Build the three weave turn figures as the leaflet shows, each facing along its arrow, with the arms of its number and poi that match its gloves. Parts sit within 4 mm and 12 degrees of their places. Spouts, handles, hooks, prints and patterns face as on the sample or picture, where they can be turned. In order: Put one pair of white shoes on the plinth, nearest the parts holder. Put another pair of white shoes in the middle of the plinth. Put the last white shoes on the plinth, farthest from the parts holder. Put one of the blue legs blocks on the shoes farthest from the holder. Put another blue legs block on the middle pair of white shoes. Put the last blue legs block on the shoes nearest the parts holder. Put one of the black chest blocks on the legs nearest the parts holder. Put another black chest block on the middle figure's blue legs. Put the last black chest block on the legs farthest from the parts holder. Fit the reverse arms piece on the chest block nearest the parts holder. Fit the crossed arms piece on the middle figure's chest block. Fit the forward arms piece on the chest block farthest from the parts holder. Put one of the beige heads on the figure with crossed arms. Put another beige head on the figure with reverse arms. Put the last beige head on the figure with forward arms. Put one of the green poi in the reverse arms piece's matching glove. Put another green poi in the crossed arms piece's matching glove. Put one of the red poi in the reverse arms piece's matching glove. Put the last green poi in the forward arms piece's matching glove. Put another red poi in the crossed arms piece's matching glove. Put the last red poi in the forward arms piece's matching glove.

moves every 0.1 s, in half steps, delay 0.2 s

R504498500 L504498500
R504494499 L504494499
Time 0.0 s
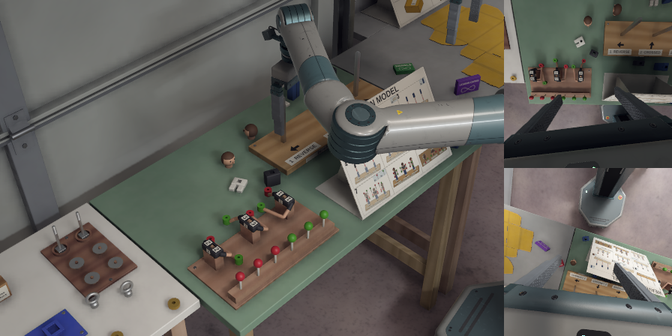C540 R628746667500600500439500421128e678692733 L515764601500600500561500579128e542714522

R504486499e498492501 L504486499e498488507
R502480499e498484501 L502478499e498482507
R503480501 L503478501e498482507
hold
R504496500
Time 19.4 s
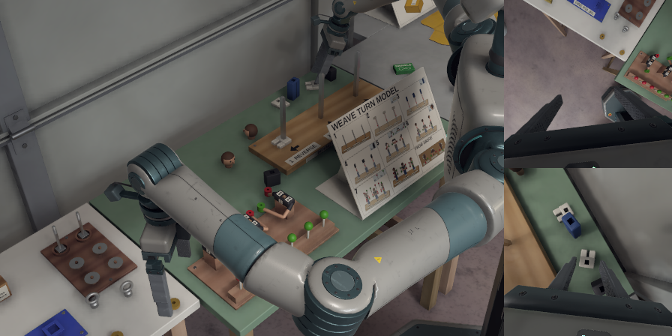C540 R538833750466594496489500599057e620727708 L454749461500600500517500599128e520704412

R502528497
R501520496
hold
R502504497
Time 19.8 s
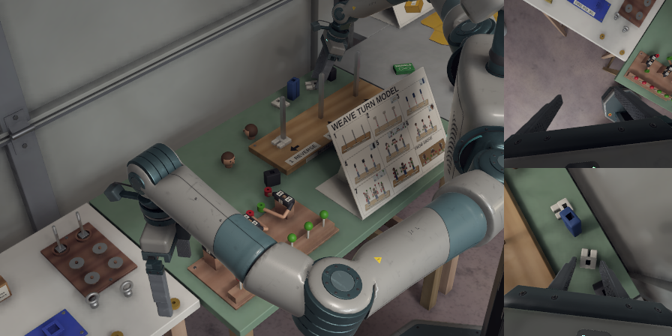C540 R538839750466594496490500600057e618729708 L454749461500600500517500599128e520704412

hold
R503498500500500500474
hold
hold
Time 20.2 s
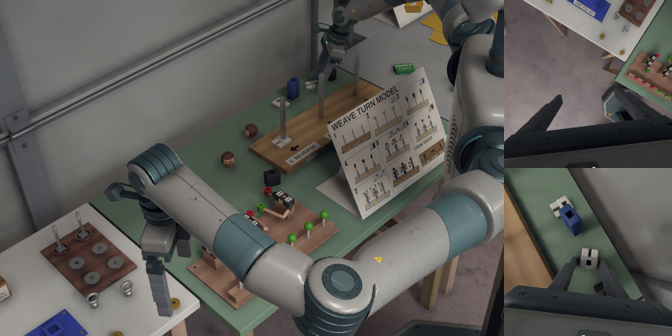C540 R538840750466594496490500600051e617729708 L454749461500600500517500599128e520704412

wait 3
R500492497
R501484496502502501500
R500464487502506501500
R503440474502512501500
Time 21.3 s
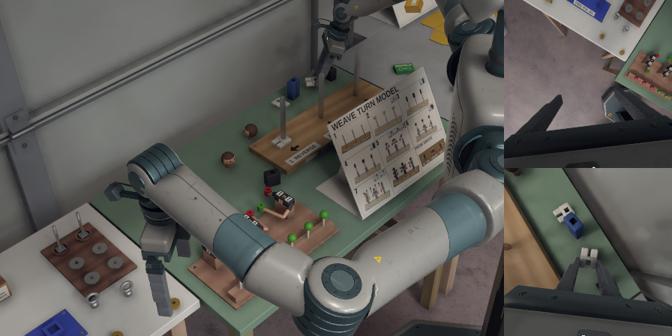C540 R538831746466594500498500600040e627723708 L454749461500600500517500599128e520704412

R500356390499556502500
R502352382499560502500
R503358374499564502500
R504372370500566500500
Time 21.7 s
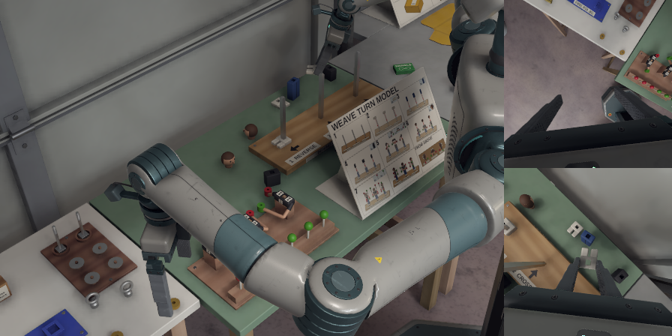C540 R538809730467594509525500597040e640717707 L454749460500600500517500599128e520704412

R506402374500564500500
R505438384500560500500
R505472404498550499500
R505496427497538500500
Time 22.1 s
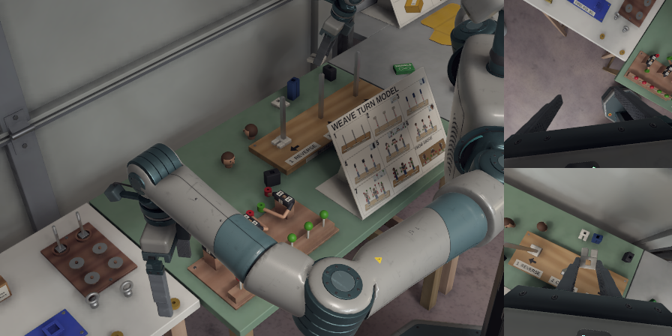C540 R539790710471594520556500583040e641715706 L454749460500600500517500599128e520704412

R505508453498526499500
R504510473
R503508487
R502506494
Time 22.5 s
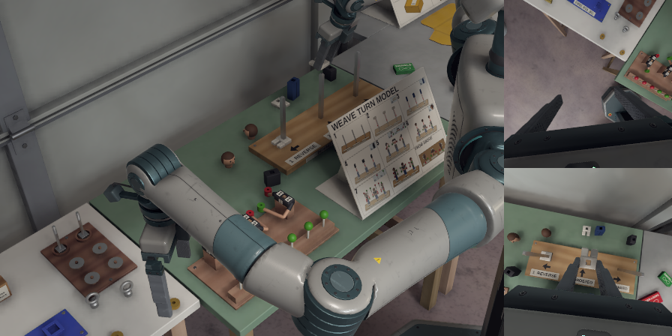C540 R539789700475594525571500571040e637716707 L453750460500600500517500599128e520704412

hold
hold
hold
hold
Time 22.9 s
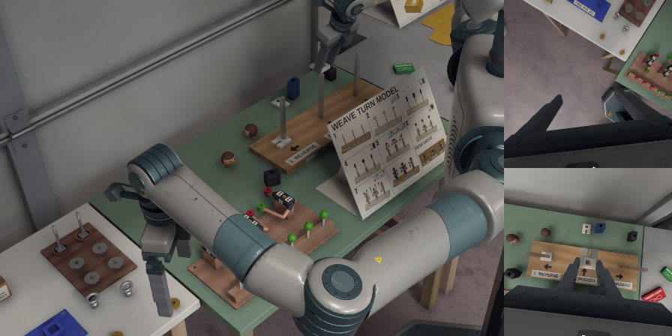C540 R539790698477594525573500569040e635717708 L454749460500600500517500599128e520704412

hold
hold
hold
R503500500
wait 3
R501506498
R500516497
R500526497498500499500
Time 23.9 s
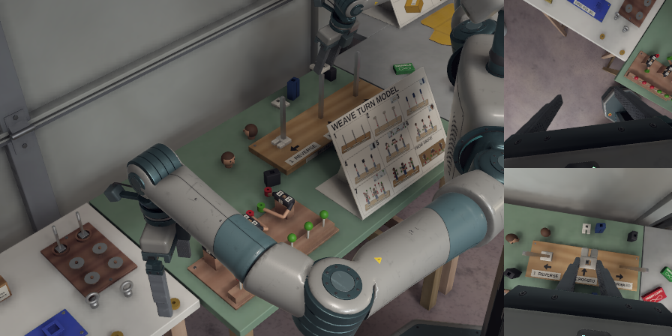C540 R539791699477594525573500569040e635717707 L454749460500600500517500599128e520704412

R501534498
R501544498
R501558498
R503576500
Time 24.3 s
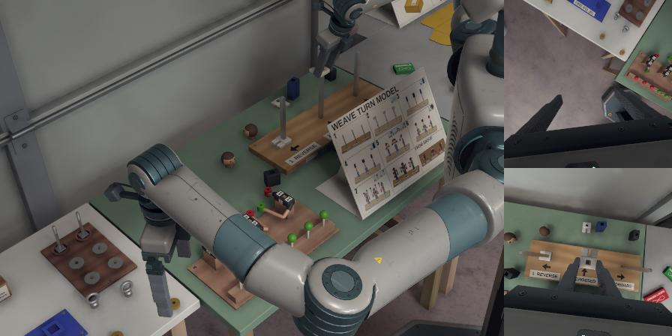C540 R539795698477594525573500569040e634718708 L454749460500600500517500599128e520704412

R501590498
R501600498
R501602498
R503602500
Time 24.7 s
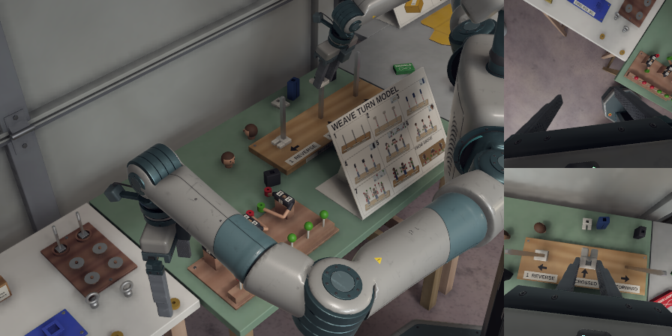C540 R539807698477594524573500569040e631720708 L454749460500600500517500599128e520704412

R501596498
R503588500
R502576497
R504560498
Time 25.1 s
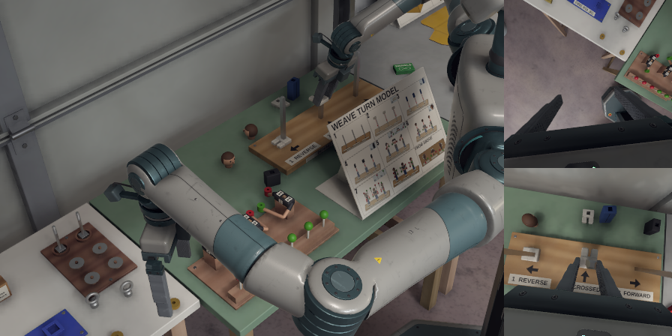C540 R539821698477594525573500568040e627723708 L454749460500600500517500599128e520704412

R502544497e476512501
R501530498
R501518498500500503512
hold
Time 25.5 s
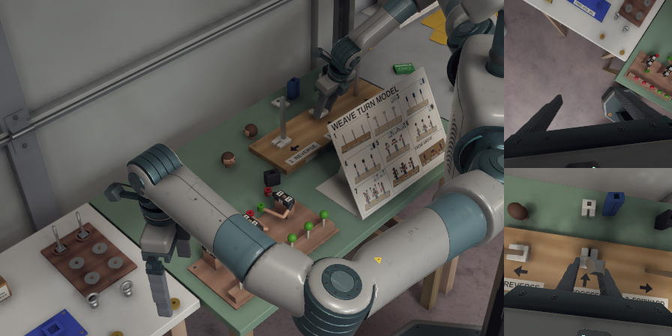C540 R539833698477594525573500569040e623726708 L454749460500600500517500599128e520704412

R503502500500500500500
hold
hold
hold
